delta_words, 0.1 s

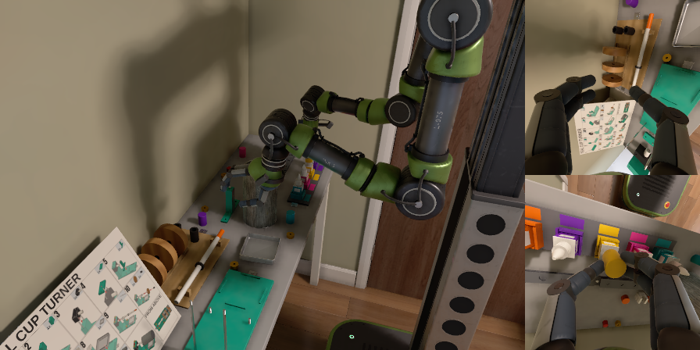R 193 843 1511, 2 98 -19, 1 -19 -98, 20, tips 0 -18 145, 12 19 146, -12 18 146. L -61 663 966, -68 71 21, 67 71 -21, 47, tips 0 33 145, 12 -31 147, -12 -31 147. Base. Camera 1751, 1 53 85, 100 -2 0

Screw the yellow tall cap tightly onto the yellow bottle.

R right 1 down 5 cw 33 close 15t500510497i500492498m500492497 L right 0 open 1t500500500i500499500m500499500
